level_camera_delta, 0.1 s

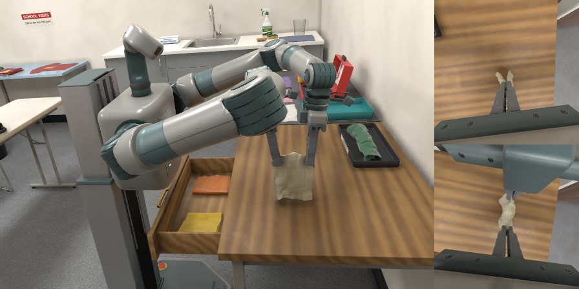R 137 526 979, 16 98 -6, -14 -4 -99, 5. L 235 525 966, -10 99 -3, -14 -4 -99, 4. Base. Camera 1497, -4 42 91, 100 9 0

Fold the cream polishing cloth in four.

R508510501504500499497 L508510502504500499499 B500500500
